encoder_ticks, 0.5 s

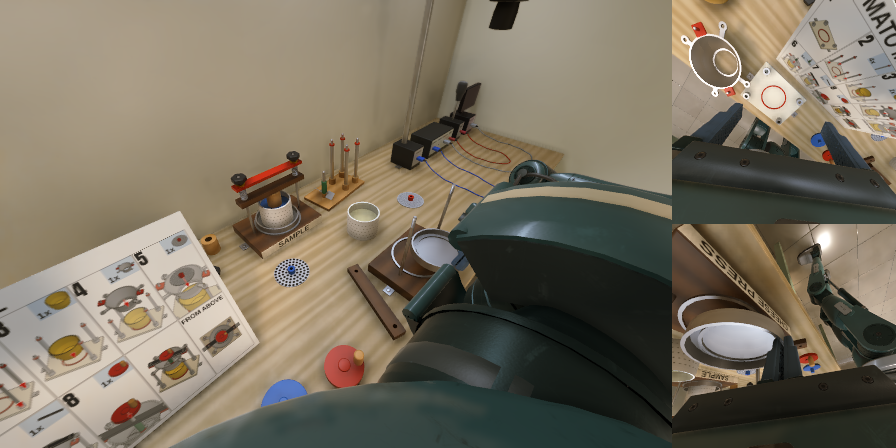R joints 97 131 -111 107 -68 80 -99, 156 -506 104, 16 48 -86, -94 34 1, 2. L joints 145 58 -124 125 -59 88 -92, 334 236 318, -1 0 -100, 50 -87 0, 110. Torso joints 492. Base. Head -45 42. Camera 88 -59 546, 52 -53 -67, -71 -71 0
3151,3542,787,3262,1269,2960,920,2,3700,2704,637,3470,1376,3045,1000,110,492,0,0,2048,1536,2527

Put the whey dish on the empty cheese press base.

3187,3473,713,3224,1258,2899,934,0,3702,2704,638,3470,1377,3047,1000,110,491,0,0,2048,1536,2527
